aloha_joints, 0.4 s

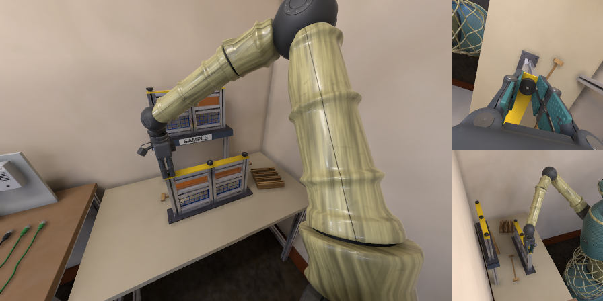R joints 145 19 33 106 140 58 137, 698 -97 280, 0 0 -100, 100 -4 0, 29. Torso joints 555. Base. Head -31 30. Camera 128 -47 678, 74 -44 -50, -51 -86 0
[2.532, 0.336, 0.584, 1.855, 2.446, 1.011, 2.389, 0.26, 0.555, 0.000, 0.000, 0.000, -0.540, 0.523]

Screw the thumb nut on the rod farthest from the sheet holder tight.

[2.537, 0.332, 0.582, 1.855, 2.453, 1.010, 2.407, 0.35, 0.555, 0.000, 0.000, 0.000, -0.539, 0.524]
